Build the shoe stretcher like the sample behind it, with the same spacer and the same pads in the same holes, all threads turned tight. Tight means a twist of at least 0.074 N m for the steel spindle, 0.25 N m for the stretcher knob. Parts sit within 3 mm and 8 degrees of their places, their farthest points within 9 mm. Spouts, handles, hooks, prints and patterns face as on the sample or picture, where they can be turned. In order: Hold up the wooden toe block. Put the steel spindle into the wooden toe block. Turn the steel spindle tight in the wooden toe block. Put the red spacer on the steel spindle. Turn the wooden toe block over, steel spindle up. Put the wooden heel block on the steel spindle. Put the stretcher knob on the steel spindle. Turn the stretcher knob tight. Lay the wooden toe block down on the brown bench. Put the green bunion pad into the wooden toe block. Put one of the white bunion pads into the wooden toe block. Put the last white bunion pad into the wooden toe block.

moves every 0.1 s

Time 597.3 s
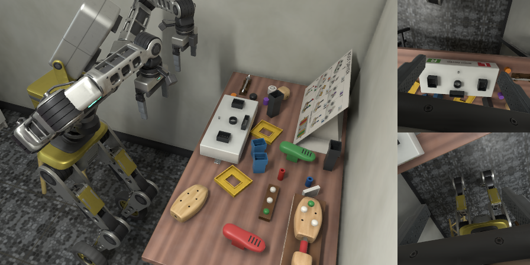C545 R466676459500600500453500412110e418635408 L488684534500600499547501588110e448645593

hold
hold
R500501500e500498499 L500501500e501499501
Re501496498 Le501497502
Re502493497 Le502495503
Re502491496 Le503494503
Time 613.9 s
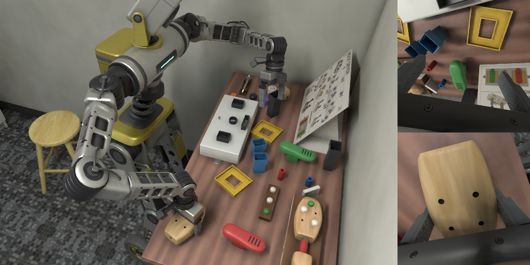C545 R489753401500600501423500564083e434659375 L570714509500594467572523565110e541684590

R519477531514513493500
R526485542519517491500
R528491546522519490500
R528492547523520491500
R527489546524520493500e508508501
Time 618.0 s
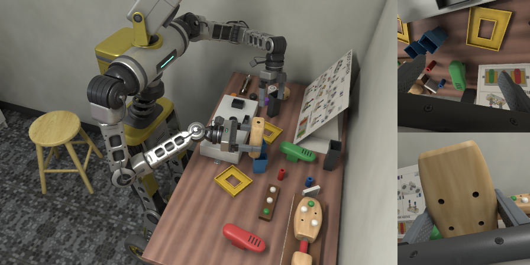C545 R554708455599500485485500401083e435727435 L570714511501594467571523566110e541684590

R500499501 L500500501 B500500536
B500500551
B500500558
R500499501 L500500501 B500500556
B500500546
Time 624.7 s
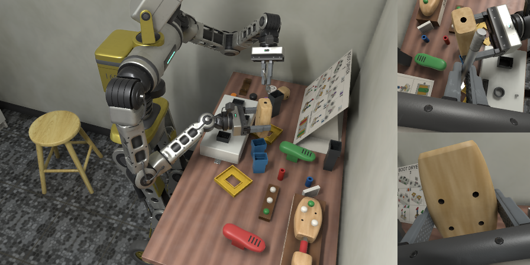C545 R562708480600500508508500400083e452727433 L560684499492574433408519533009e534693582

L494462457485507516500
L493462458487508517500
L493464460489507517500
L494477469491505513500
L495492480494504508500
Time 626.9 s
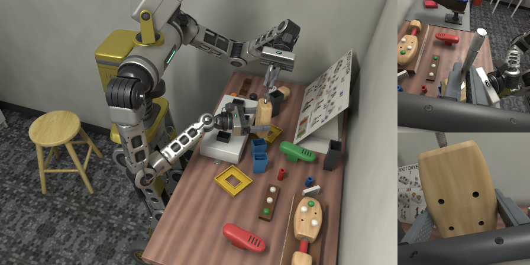C545 R562708480600500508508500400083e452727433 L556671477463550422410500543009e541692560

L499506500
hold
hold
hold
L499501499
L499499499
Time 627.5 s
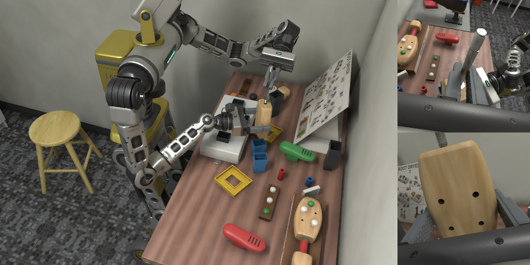C545 R562708480600500508508500400083e452727433 L556671477463550422410500543009e541692561

R500498500 L499502499
L499506499
hold
hold
L499504500
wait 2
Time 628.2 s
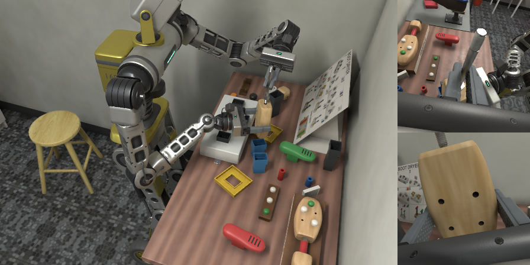C545 R562708480600501508508500400083e451727433 L556671477463550422410500543009e541692561

L499501499
L499499499
L499502499
L499506500
hold
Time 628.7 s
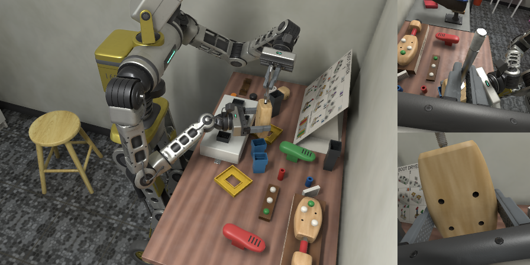C545 R562708480600500508508500400083e452727433 L556671477463550422410500543009e541692561

hold
hold
L499501499
L499499499
L499502499
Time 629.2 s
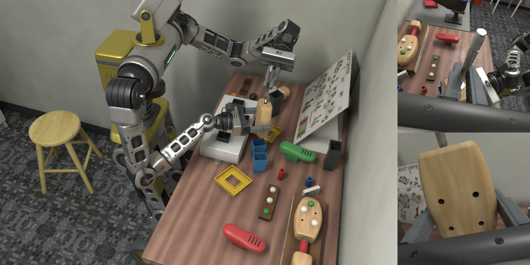C545 R562708480600500508508500400083e452727433 L556671477463550422410500543009e541692560

L499506500
hold
hold
hold
L499501499
L499499499
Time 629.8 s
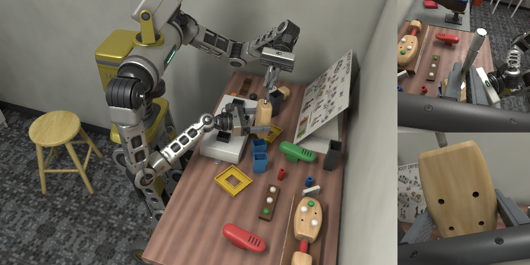C545 R562708480600501508508499400083e452727433 L556671477463550422410500543009e541692561

L499502499
L499505500
L499506500
hold
hold
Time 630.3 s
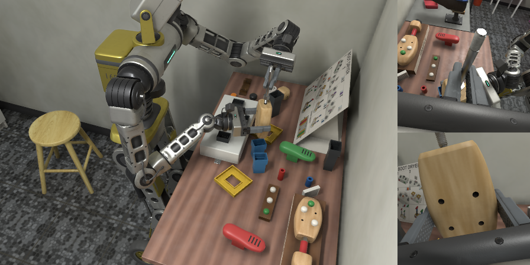C545 R562708480600501508508500400083e451727433 L556671477463550422410500543009e541692561

L499501499
L499499499
L499502499
L499505500
L499506500
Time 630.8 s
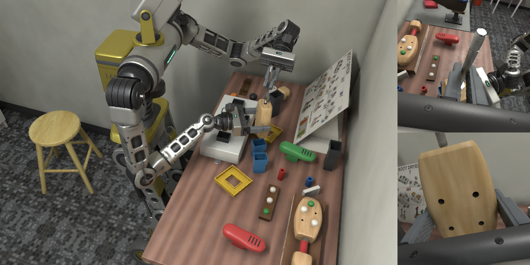C545 R562708480600500508508500400083e452727433 L556671477463550422410500543009e541692561

hold
hold
L499501499
L499499499
L499502500
L499505500
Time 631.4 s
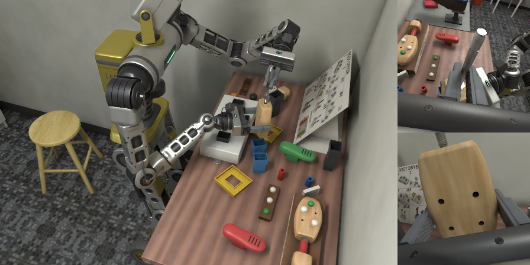C545 R562708480600500508508500400083e452727433 L556671477463550422410500543009e541692561

L499506500
hold
hold
L499501499
L499499499
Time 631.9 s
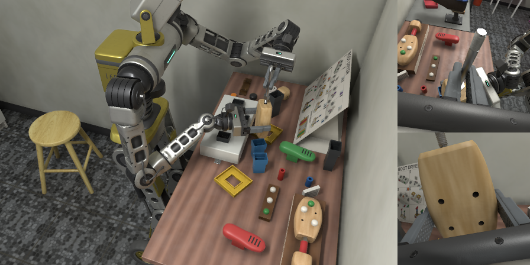C545 R562708480600500508508500400083e452727433 L556671477463550422410500543009e541692561

L499502499
L499505500
L499506500
hold
hold
L499501499
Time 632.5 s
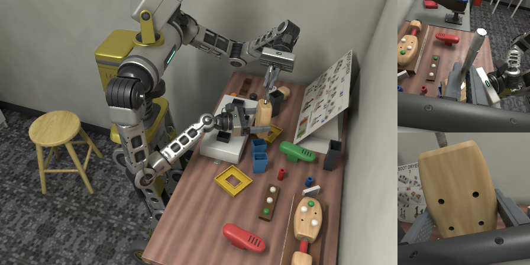C545 R562708480600501508508500400083e451727433 L556671477463550422410500543009e541692561

L499499499
L499502499
L499505500
L499506500
hold
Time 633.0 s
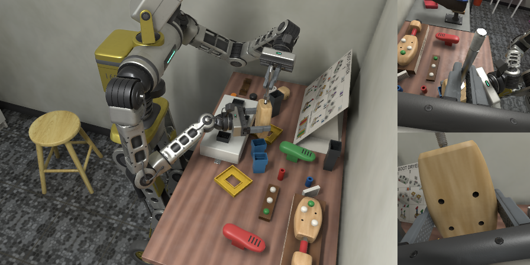C545 R562708480600501508508500400083e451727433 L556671477463550422410500543009e541692561

hold
L499501499
L499499499
L499502500
L499505500
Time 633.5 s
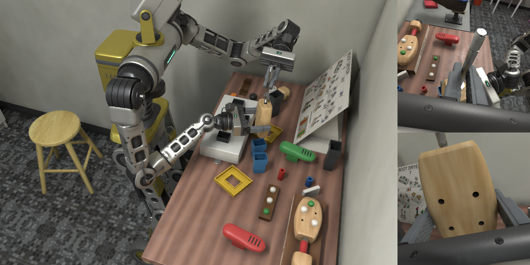C545 R562708480600500508508500400083e452727433 L556671477463550422410500543009e541692561

L499506500
hold
hold
L499501499
L499499499
L499502499
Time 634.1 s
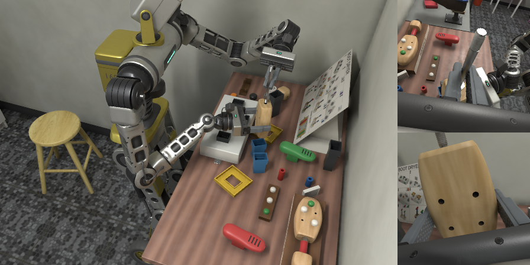C545 R562708480600500508508500400083e452727433 L556671477463550422410500543009e541692561

L499505500
L499506500
hold
hold
L499501499
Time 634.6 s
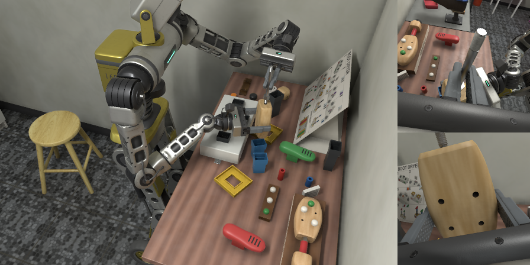C545 R562708480600501508508500400083e451727433 L556671477463550422410500543009e541692561

L499499499
L499502500
L499505500
L499506500
hold
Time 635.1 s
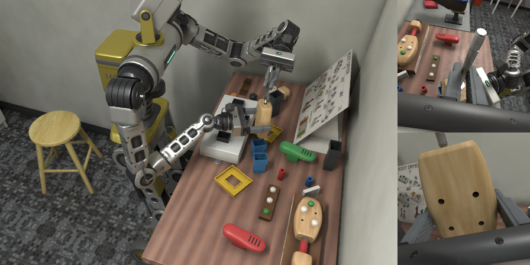C545 R562708480600501508508500400083e451727433 L556671477463550422410500543009e541692561

hold
L499500499
L499497499
L499497498
hold
L500501499
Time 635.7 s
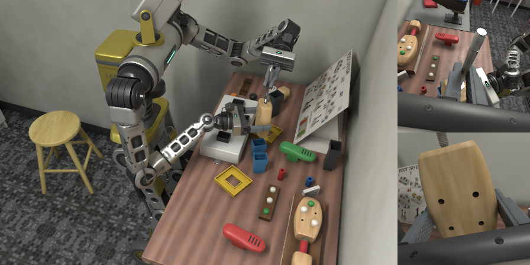C545 R562707480600500508508500400083e452727433 L556670477463550422410500543009e541691560

L500503499
L500505499
L500506500
L500503501
hold
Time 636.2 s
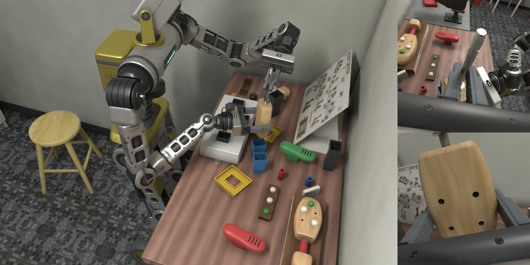C545 R562708480600500508508500400083e452727433 L556673477462550422410500543009e541692561

hold
L499504500
L499509500500500500519
L500507500
hold
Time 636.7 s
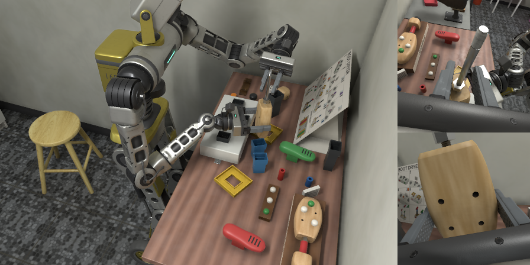C545 R562708480600500508508500400083e452727433 L556675477463550422410500543028e540694561

hold
L500499500501500500496
L500492500506500497500
L500483500512500494500
L500478500518500491500
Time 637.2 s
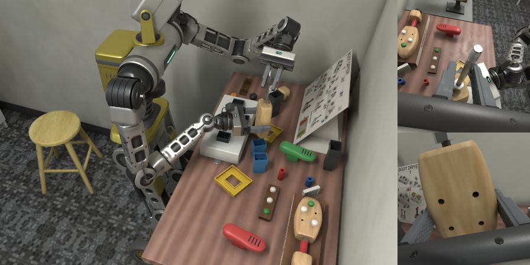C545 R562708480600500508508500400083e452727433 L556670477466562429410500543024e543688559

L500479501522500489500e522447491
L500484501524500488500e519439496
L501490502525500488500e513436497
L501494503524500488500e507440494
L501496503524500488500e501444490
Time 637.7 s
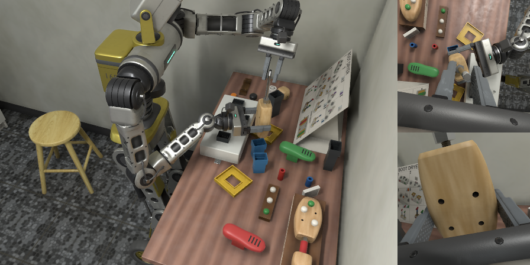C545 R562708480600500508508500400083e452727433 L557664478483592466410500543024e552656556

L501496503524500488500e497447483
L502495503523500489500e493453479
L501495502518500491500e491461483
L500497502513497493500e491470489
L500498501507483497500e491472497
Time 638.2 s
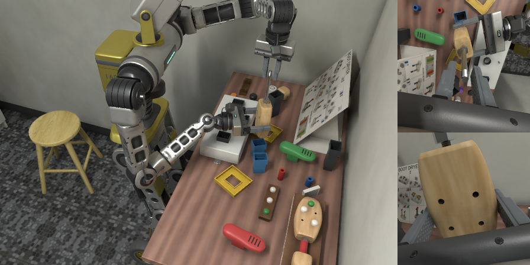C545 R562708480600500508508500400083e452727433 L557662479500600499408500538024e548633547

L500500500502471499500e490471504
L500500500500478500500
hold
L500500500
hold
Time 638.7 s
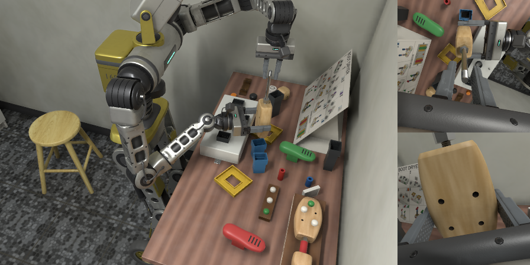C545 R562708480600500508508500400083e452727433 L557662479500600500401500514024e546625548

L500500500500500500476
hold
hold
hold
L499499500500504500500e498495501
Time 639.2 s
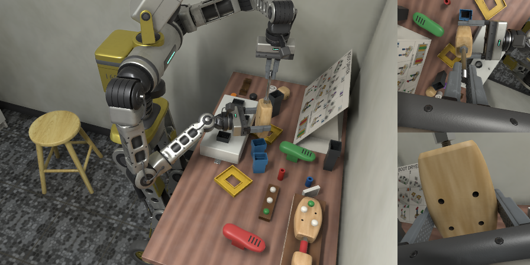C545 R562708480600500508508500400083e452727433 L558662479500600500401500514009e546625548

L499500500500523500500e496491502
L499500500500542500500
L500500500500551500500
L500500500500553500500e503507499
L500500500500553500500
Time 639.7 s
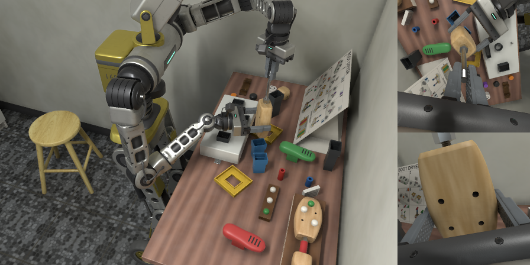C545 R562708480600500508508500400083e452727433 L557662479500600500444500583009e546625548

L500500500500554500500e500500501
L500500500500554500500e499497501
L500500500500553500500
L500500500500553500500e501503499
L500500500500553500500e499497500
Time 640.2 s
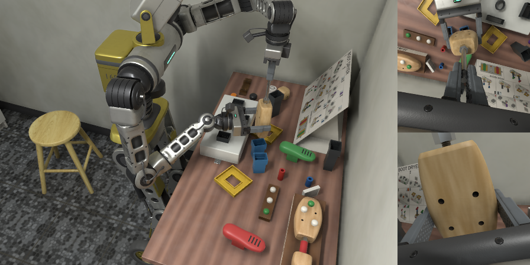C545 R562708480600500508508500400083e452727433 L558662479500600500540500592009e546626548

L499500500500553500500
L499500500500554500500e501503499
L500500500500554500500e499497500
L500500500500553500500
L500500501500553500500e501502500
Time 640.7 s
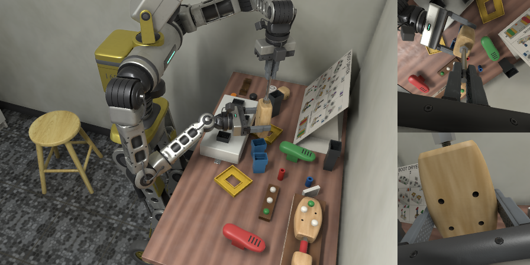C545 R562708480600500508508500400083e452727433 L557662479500600499599500515009e546626548

L500500500501554500500e499499500
L500500500500553500500e499497500
L499500500500553500500
L499500501500554499500e501502499
L500500500500554499500e499497499
